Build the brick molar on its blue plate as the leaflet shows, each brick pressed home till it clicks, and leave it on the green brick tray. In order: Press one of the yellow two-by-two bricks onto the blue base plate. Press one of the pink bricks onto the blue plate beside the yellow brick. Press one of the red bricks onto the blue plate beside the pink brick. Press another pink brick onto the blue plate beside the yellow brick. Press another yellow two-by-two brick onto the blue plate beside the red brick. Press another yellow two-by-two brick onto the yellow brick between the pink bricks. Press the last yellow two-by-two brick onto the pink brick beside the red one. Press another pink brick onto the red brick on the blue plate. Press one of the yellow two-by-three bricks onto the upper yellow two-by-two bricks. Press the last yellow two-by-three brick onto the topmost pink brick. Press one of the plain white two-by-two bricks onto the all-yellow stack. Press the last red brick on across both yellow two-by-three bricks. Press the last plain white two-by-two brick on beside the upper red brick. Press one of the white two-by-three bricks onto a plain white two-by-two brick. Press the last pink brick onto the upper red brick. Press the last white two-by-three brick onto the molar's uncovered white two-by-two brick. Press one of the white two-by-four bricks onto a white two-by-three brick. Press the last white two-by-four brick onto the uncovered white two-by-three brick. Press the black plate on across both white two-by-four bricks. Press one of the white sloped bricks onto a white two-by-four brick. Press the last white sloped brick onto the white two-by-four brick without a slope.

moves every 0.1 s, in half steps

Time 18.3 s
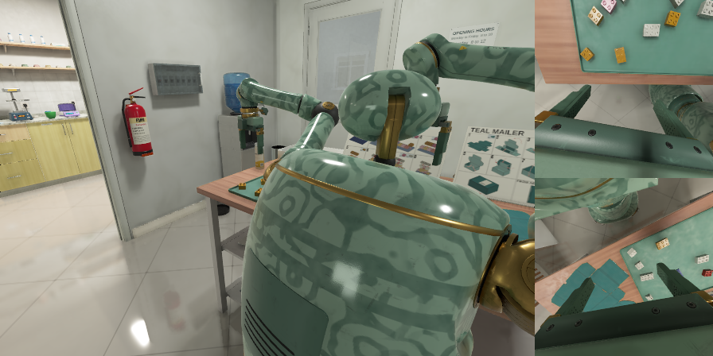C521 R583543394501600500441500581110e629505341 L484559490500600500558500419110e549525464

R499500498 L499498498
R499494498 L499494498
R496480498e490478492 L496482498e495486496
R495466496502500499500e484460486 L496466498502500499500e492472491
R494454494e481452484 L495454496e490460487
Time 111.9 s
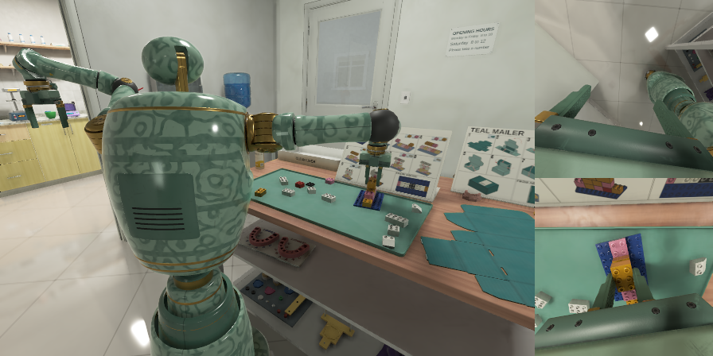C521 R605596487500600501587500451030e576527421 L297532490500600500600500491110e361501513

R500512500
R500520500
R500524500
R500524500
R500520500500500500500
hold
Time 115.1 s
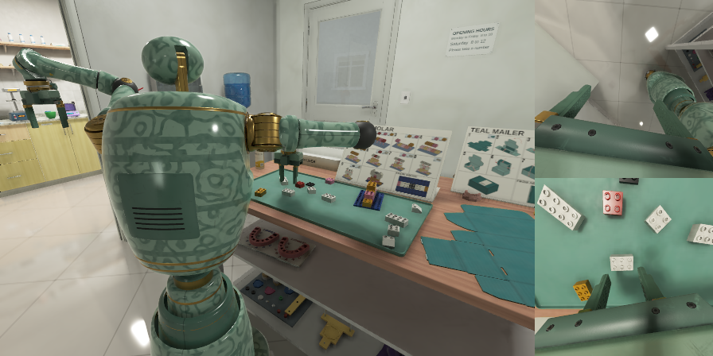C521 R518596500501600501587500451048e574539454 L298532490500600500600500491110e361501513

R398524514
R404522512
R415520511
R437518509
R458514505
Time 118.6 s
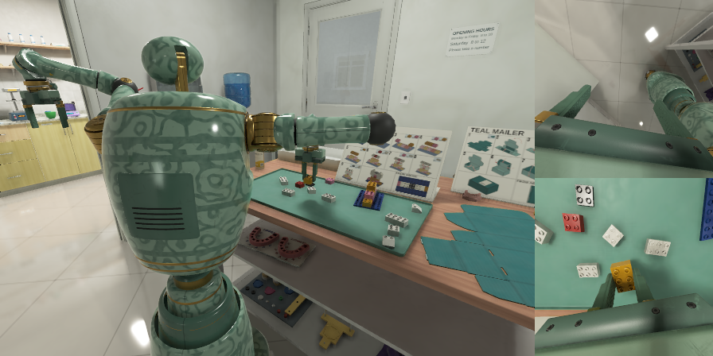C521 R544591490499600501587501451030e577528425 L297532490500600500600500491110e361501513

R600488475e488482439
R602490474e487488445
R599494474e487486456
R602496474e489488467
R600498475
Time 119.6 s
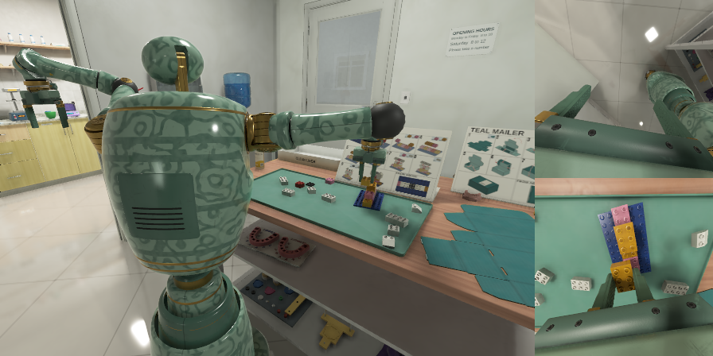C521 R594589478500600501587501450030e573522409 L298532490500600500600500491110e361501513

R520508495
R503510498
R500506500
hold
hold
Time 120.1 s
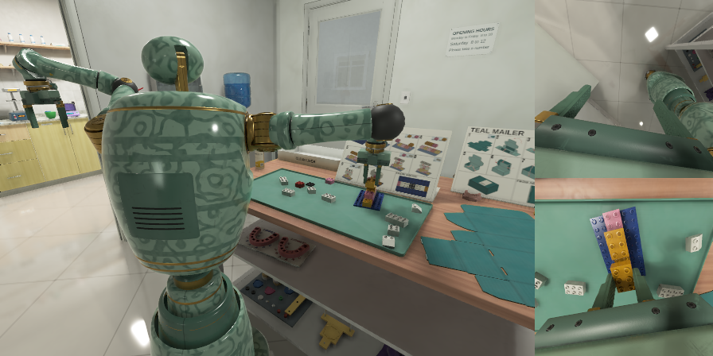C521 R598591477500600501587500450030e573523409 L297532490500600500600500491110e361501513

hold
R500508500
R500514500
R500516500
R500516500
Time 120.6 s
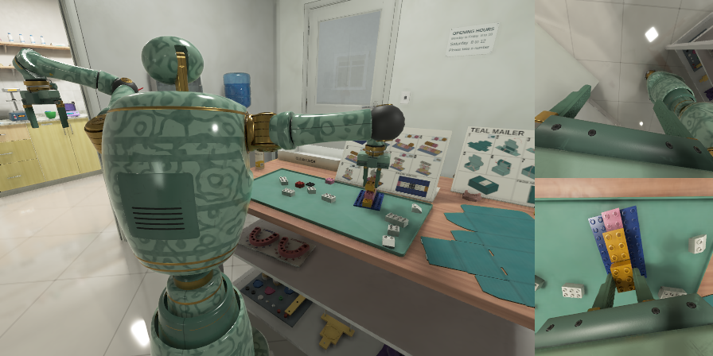C521 R598594477500600501587500450030e573523409 L298532490500600500600500491110e361501513

R501516502
R501512502
R500510500
R500512500
R500520500
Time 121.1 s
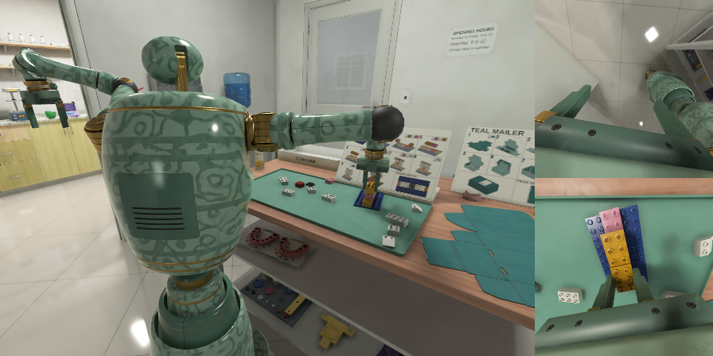C521 R599598477500600501587500450030e574524411 L297532490500600500600500491110e361501513

R500524500
R500522500
hold
R500522500
hold
R500520500
R500510500500500500500
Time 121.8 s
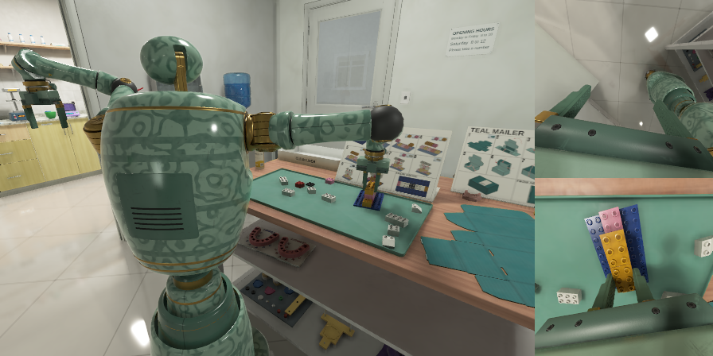C521 R599598477500600501587500450030e574524411 L297532490500600500600500491110e362501513

R499500498500500500518
R499498498
hold
hold
R500496500
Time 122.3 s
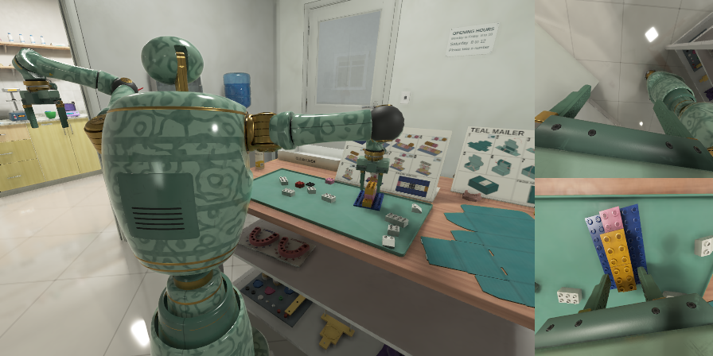C521 R598598477500600501587500450048e573524411 L297532490500600500600500491110e361501513

R500480500
R497462502
R479460511500492500500e499502494
R460470523500484500500e501504502
R441484534500480500500e504502514
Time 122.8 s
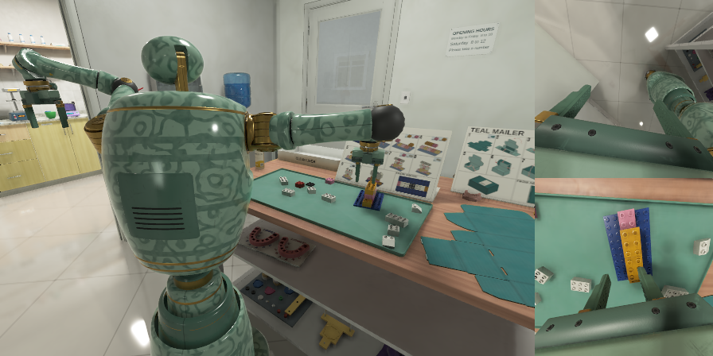C521 R592590481501600501590500457048e573523410 L297532490500600500600500491110e361501513

R428500540500476500500e507504522
R421514544500476500500e510512531
R420522542500476500500
R419526543499474503500
R419528543499474503500
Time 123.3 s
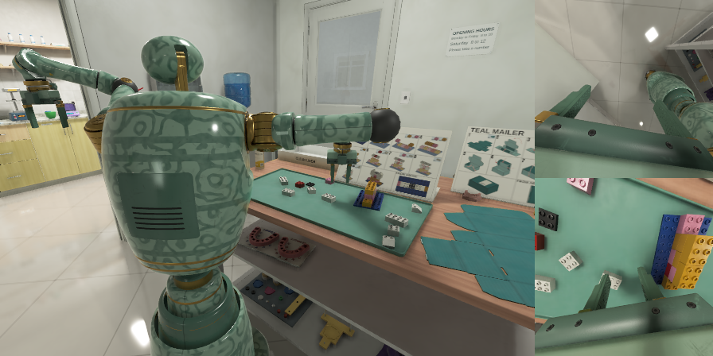C521 R570595493500600501598500480048e576526419 L297532490500600500600500491110e361501513

R417528545500476500500
R419526543500476500500
R427522541501476502500
R435522536501476502500
R450518526500478500500
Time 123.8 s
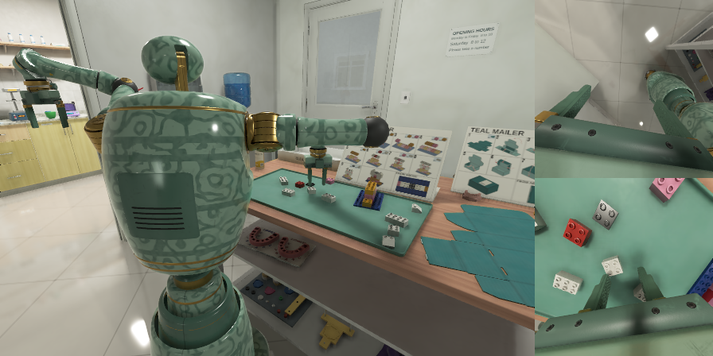C521 R551601503500600501600500501048e577534436 L297532490500600500600500491110e361501513

R468514517500482500500
R484508508
hold
hold
hold
hold
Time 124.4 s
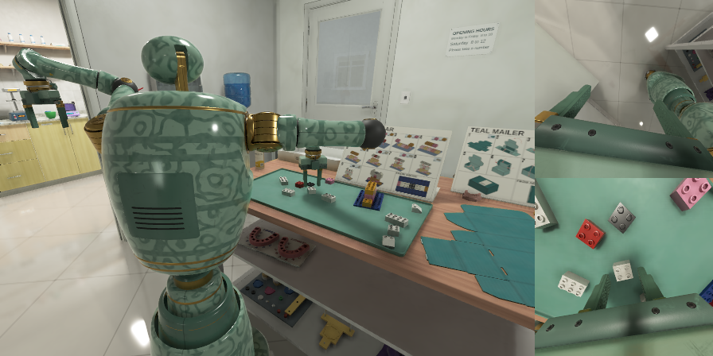C521 R547603506500600501600500509048e577536440 L297532490500600500600500491110e361501513

R500514500
R497526499
R498526501
R500520500
hold
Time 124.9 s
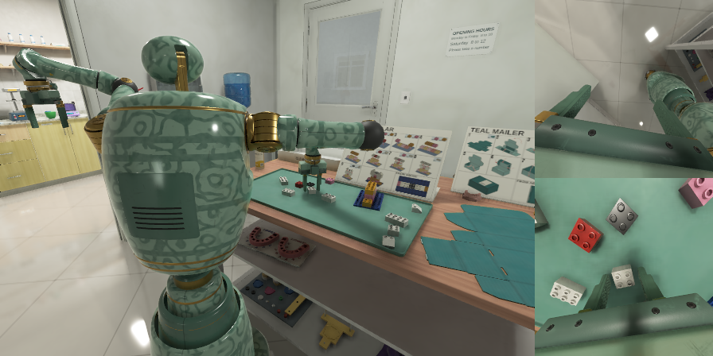C521 R547609506500600501600500509048e577537441 L297532490500600500600500491110e361501513

hold
hold
R500500500500498500460
R500500500500498500460
R499500498500500500460
R499498498500500500490
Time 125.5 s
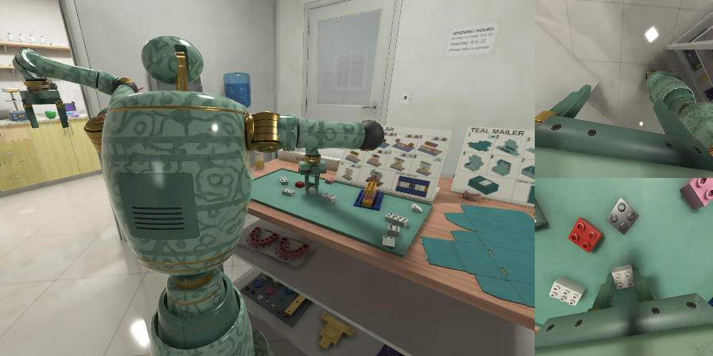C521 R547609506500600501600500510030e577537441 L297532490500600500600500491110e361501513

R499488498500500500490
R500468500500500500490
R512456497500504500500
R531458490500512500500
R555466482500518500500
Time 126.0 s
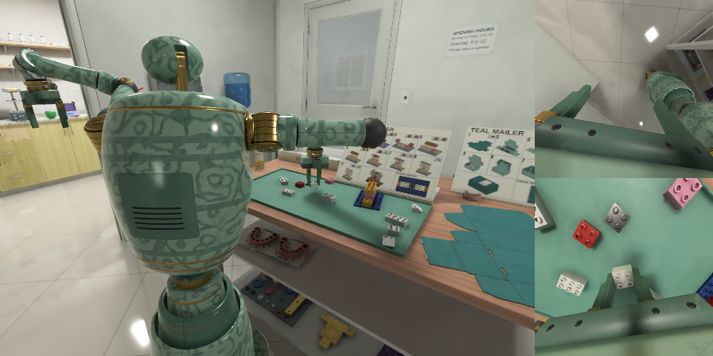C521 R548602505500600501600500507030e577535438 L297532490500600500600500491110e361501513

R574472480500522500500
R584474476500524500500
R590474475500524500500
R592474474500526500500e498486459
R592476474499526498500e497494469
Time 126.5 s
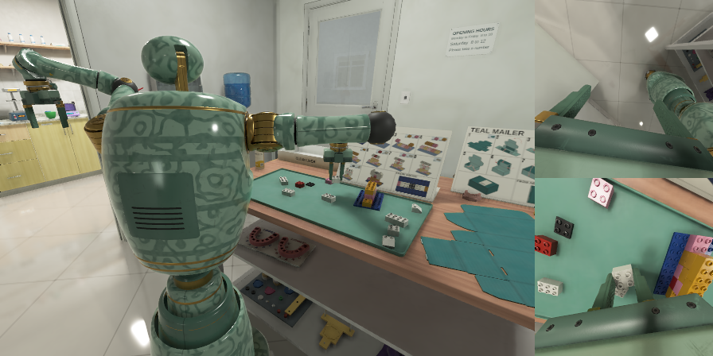C521 R573594498499600501598501483030e577529426 L297532490500600500600500491110e361501513

R592478474501524497500
R594482472499524498500
R589486473499524498500
R584490476502524499500
R568494481502522499500
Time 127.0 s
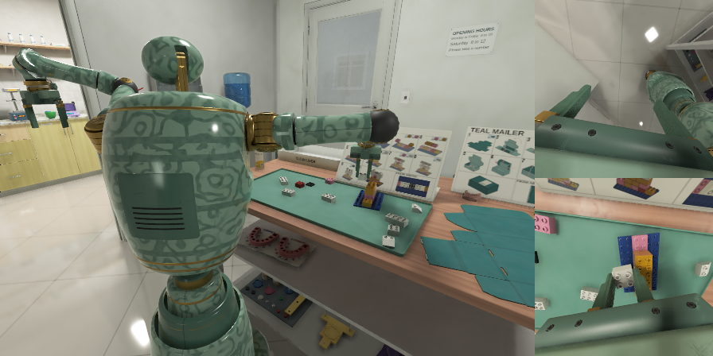C521 R596590492500600501593501462030e576527421 L297532490500600500600500491110e361501513

R550498485499520498500
R528502492499514498500
R511508495
R502508499
hold
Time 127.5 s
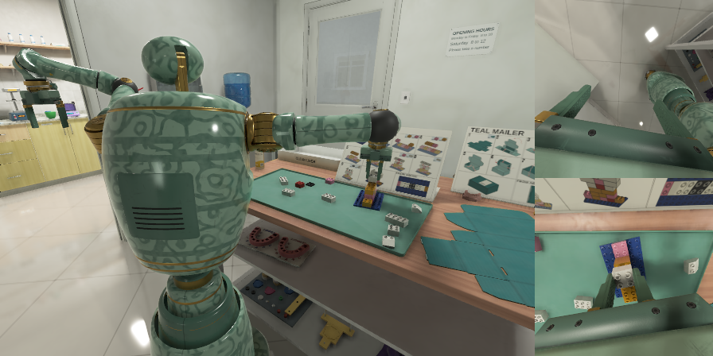C521 R606591489500600501587500451030e576527422 L297532490500600500600500491110e361501513

hold
R499500498
hold
R500500500
R500502500
R500506500
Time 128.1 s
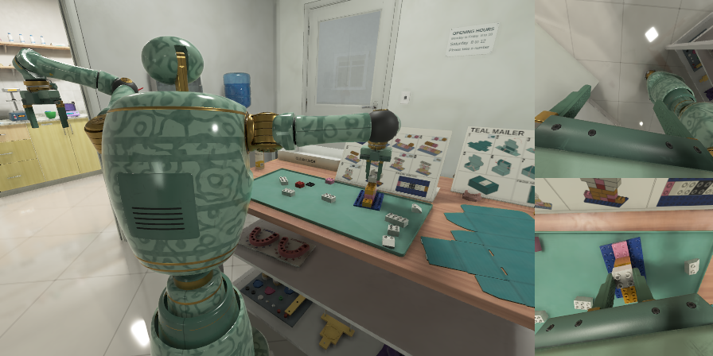C521 R605591489500600501587500451030e576527422 L297532490500600500600500491110e361501513

R500508500
R500514500
R499522498
R499524498
hold
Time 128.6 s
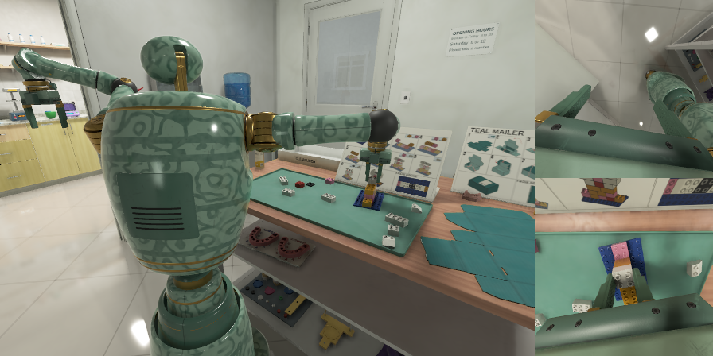C521 R606593489501600501587500451030e577528423 L297532490500600500600500491110e361501513

hold
hold
hold
R499510498500500500500
R500500500500500500518
hold
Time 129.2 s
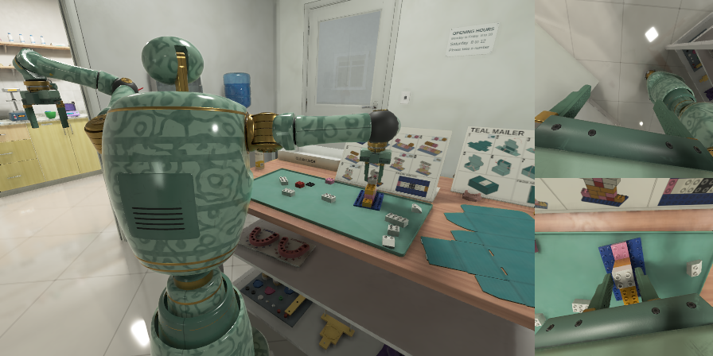C521 R606593489501600501587500451048e576528423 L298532490500600500600500491110e361501513

R499498498
hold
R500494500
R500480500
R495464503
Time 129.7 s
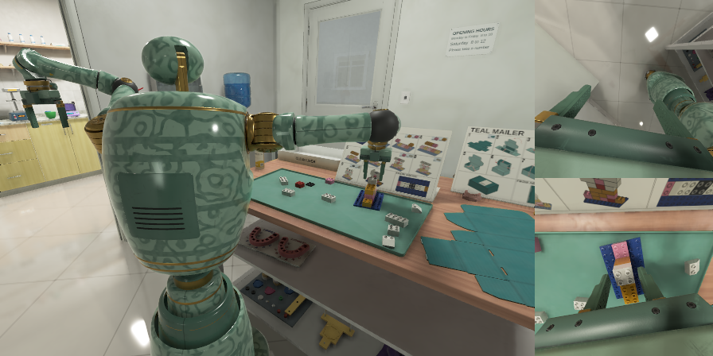C521 R605590489501600501587500451048e576527422 L298532490500600500600500491110e361501513

R474466511500504500500
R449480524500506500500
R430496534500508500500
R417508540500510500500
R411514543500510500500
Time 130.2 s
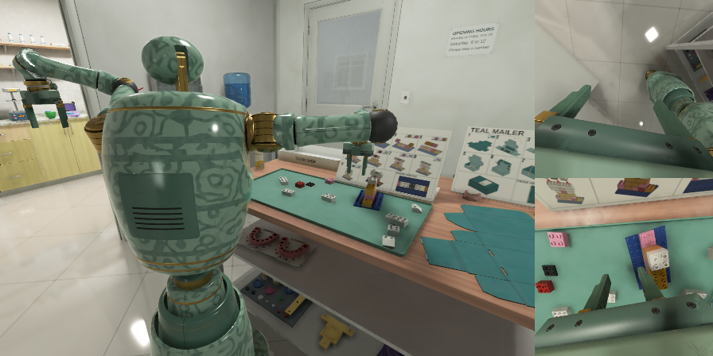C521 R588588498501600501583500445048e577528424 L297532490500600500600500491110e361501513

R408518545501508502500
R406520546501510502500
R406520546500510500500
R405522545500510500500
R405526545501510502500
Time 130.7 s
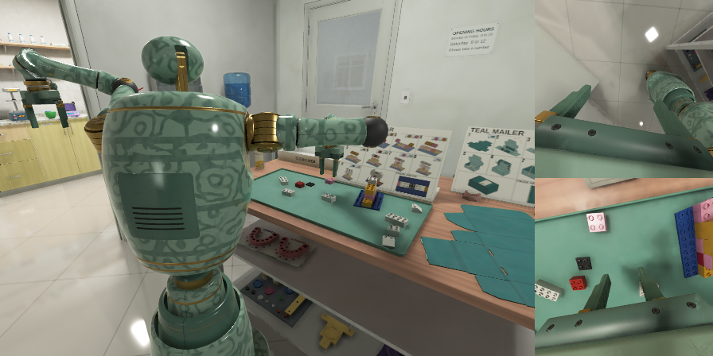C521 R562594511501600501578500437048e577534437 L297532490500600500600500491110e361501513

R408528545501510502500e492526566
R411530543501510502500e488522568
R417530540501510502500
R427528534501508502500
R445522525500508500500
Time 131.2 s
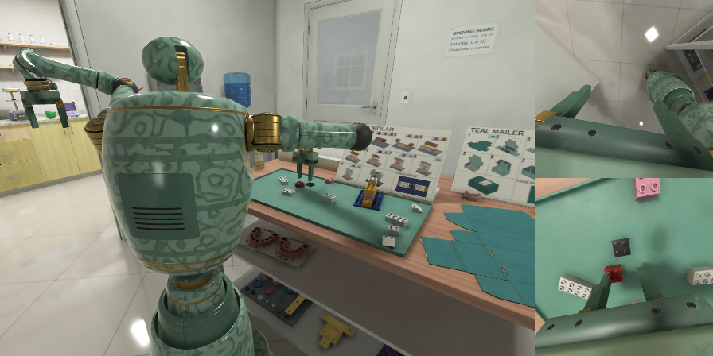C521 R540602522501600501572500430048e574541455 L297532490500600500600500491110e361501513

R464516518500508500500
R482508509
hold
hold
hold
hold
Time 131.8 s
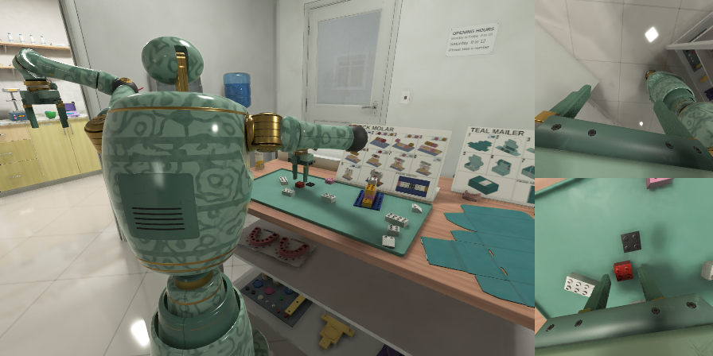C521 R536603523501600501570500428048e572543460 L297532490500600500600500491110e361501513

R500514500
R497528499500502500500
R497526499
R500518500
R501510497
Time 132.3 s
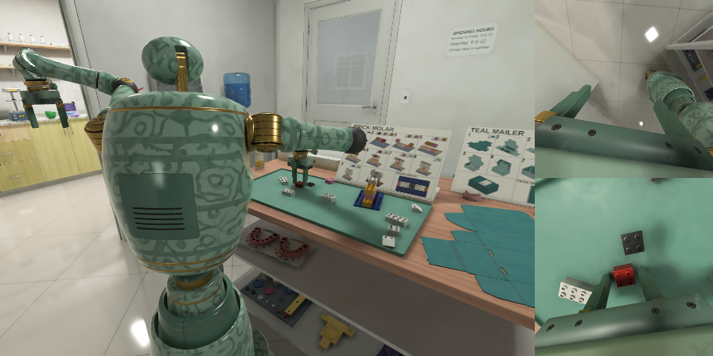C521 R536608524501600501569500428048e572545460 L297532490500600500600500491110e361501513

hold
hold
R500498500500500500460
R500498500500500500460
R500500500500500500464
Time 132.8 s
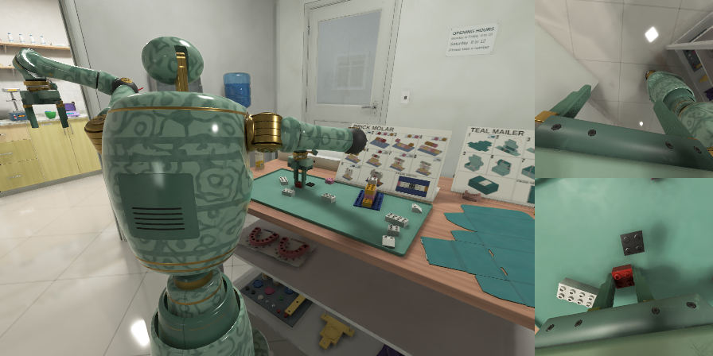C521 R536609524501600501569500428030e572545460 L297532490500600500600500491110e361501513

hold
R500496500
R500478500
R503458498
R521456485500498500500
R541460472500494500500
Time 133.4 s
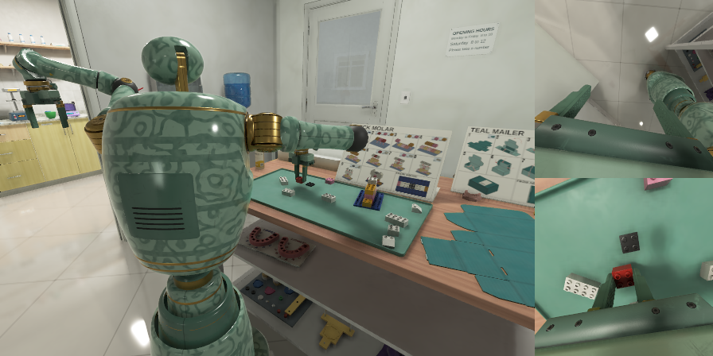C521 R537603523501600501569500428030e573542458 L297532490500600500600500491110e361501513

R562466459498492501500
R575468451498490501500
R582470447500490500500
R586468444500490500500
R586470444500490500500
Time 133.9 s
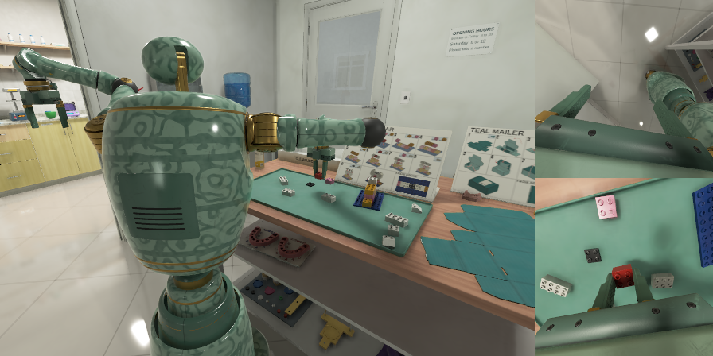C521 R558593509500600501576501435030e577534438 L297532490500600500600500491110e361501513

R587472443499490498500
R586476444499490498500
R589476442500490500500
R589478442500490500500
R587482443499490498500e492488458
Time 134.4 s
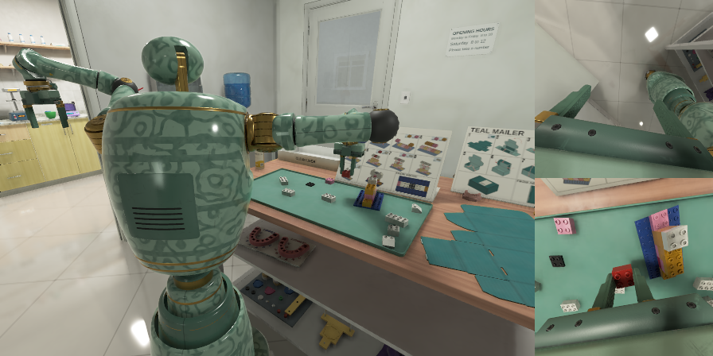C521 R583587494500600502582501443030e576526420 L297532490500600500600500491110e361501513

R580486448499490498500
R572492453499490498500
R555498463499490498500
R539500476500492500500
R519506488
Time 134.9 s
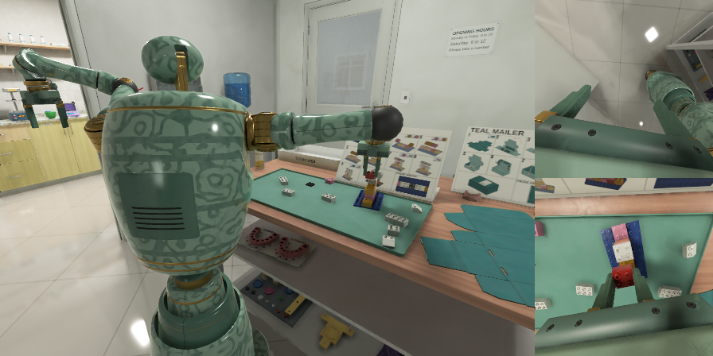C521 R601585482500600501587501450030e574524414 L297532490500600500600500491110e361501513

R505510497
R500506500
hold
R499500498
hold
hold
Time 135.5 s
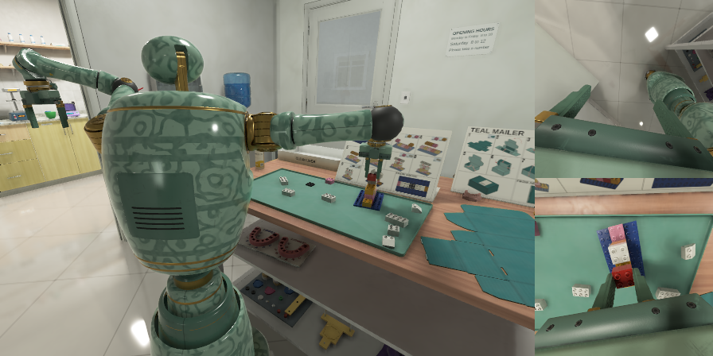C521 R601587482500600501587501451030e574524414 L297532490500600500600500491110e361501513

R500506500
R498514501
R498518501
R500518500
R503514501
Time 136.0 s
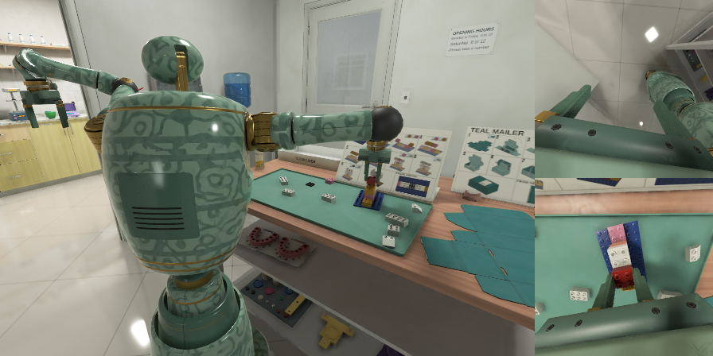C521 R601591482500600501587501451030e575525414 L297532490500600500600500491110e361501513

R501512502
R500510500
R500512500
R499518498
R499524498
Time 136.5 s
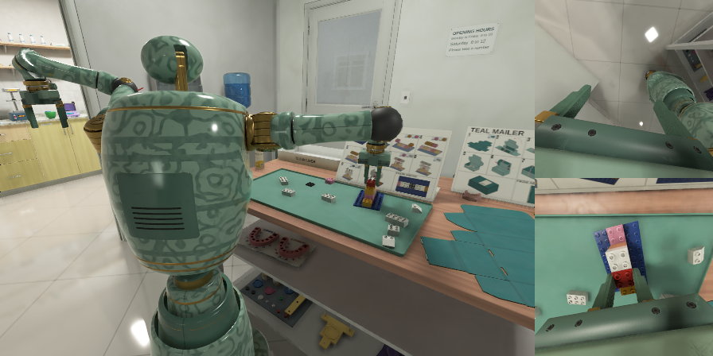C521 R602593482501600501587500450030e575525415 L297532490500600500600500491110e361501513

R499522498
hold
hold
R499510498500500500500
R499502498500500500518
R499498498
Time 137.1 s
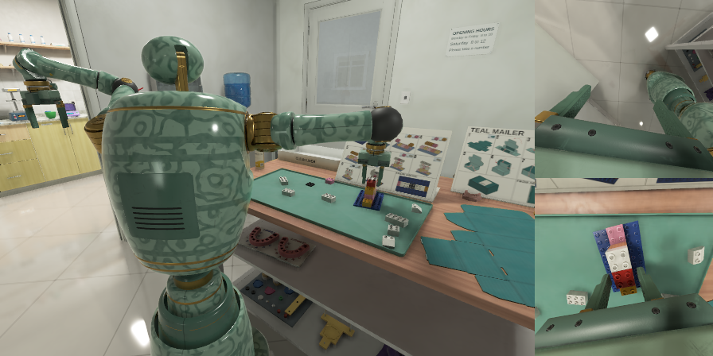C521 R601594482501600501587500451048e575525415 L298532490500600500600500491110e361501513

hold
hold
R500496500
R500480500
R500464496
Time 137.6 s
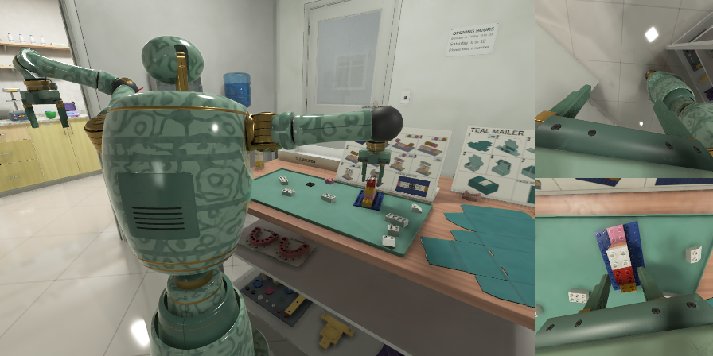C521 R601590482501600501587500451048e575524414 L298532490500600500600500491110e361501513

R496466472e491494470
R497480446
R496498425500498500500
R493516413
R491522406e466490430
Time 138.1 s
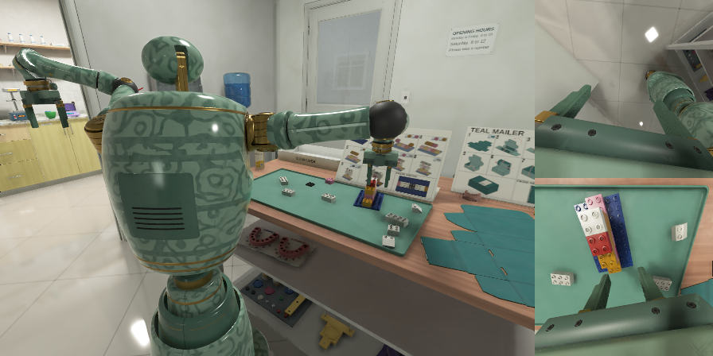C521 R600589464501600501587500451048e569521401 L297532490500600500600500491110e362501513

R491524406e462496432
R493526405498498501500e458492437
R492526404e456494440
R492528404e455498443
R493530405501498502500e456500448
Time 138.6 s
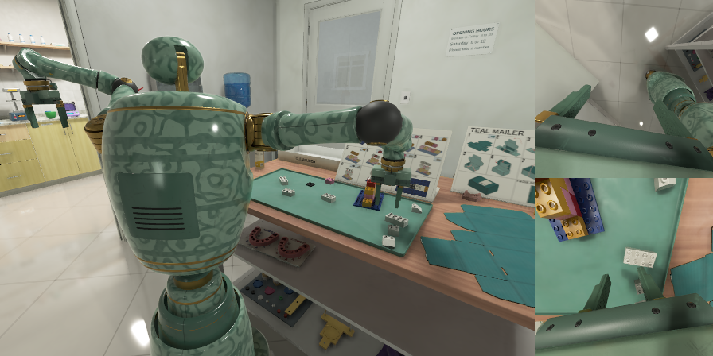C521 R598597437501600501588500452048e557519383 L297532490500600500600500491110e361501513

R494530414e459502457
R493530424498498501500e464504466
R496524444
R497516462
R499508479
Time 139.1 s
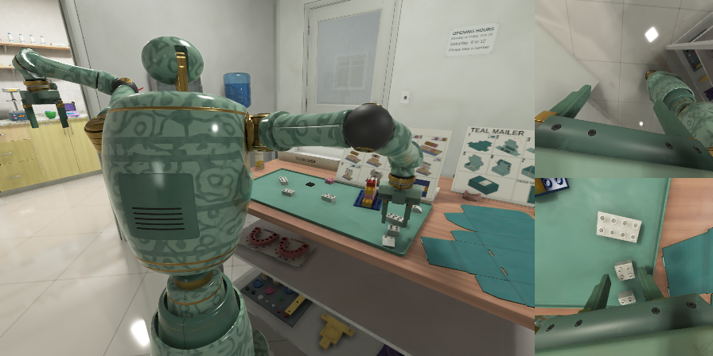C521 R597604422500600501589500454048e549520374 L297532490500600500600500491110e361501513

hold
hold
hold
R501514502
R502528503
R502526503
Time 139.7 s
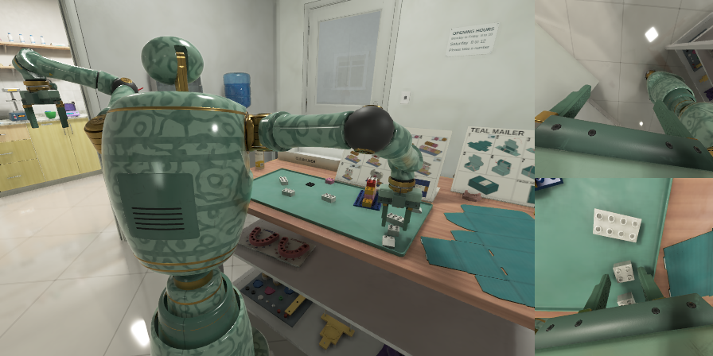C521 R597607422500600501589500454048e549522375 L297532490500600500600500491110e361501513

R501518502
R500508500
hold
hold
R500500500500500500460
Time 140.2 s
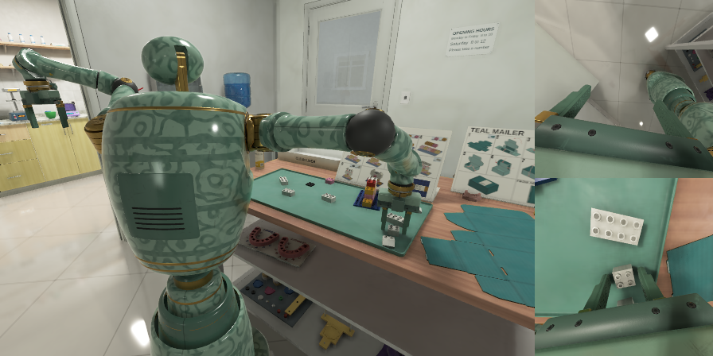C521 R597610422500600501589500453048e550523375 L297532490500600500600500491110e361501513

R500500500500500500460
R500500500500500500460
R499500498500500500490
R499488498500500500490
R500466500500500500490
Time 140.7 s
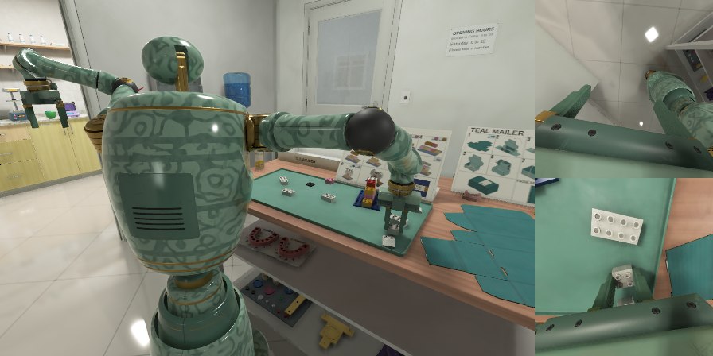C521 R597608422500600501589500453030e550522375 L298532490500600500600500491110e361501513

R500454512e494484499
R501454532
R501458558500502500500
R500464580
R501466593e544498544
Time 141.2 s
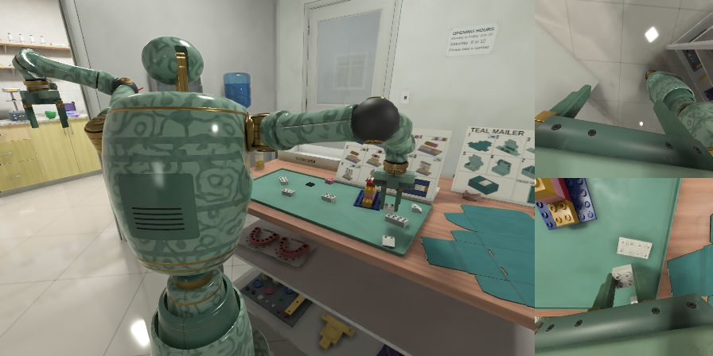C521 R597596436500600500588500453030e554518380 L297532490500600500600500491110e361501513

R500466599e546504551
R501466600502502499500e546504559
R501468603e546508563
R501472600500502500500
R502478591
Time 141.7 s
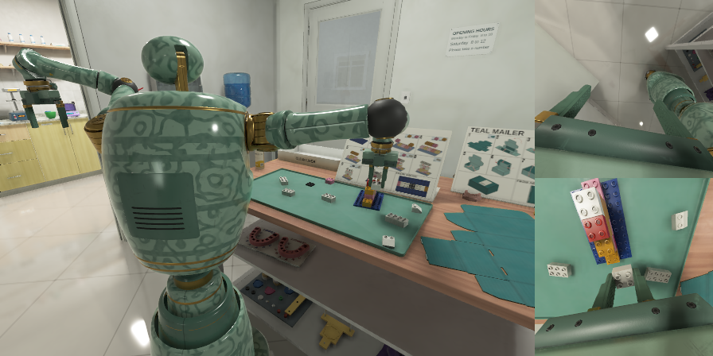C521 R597587464500600500587500451030e567519396 L297532490500600500600500491110e361501513

R500484575
R499490555502502499500
R501496532
R500504512
R501508502
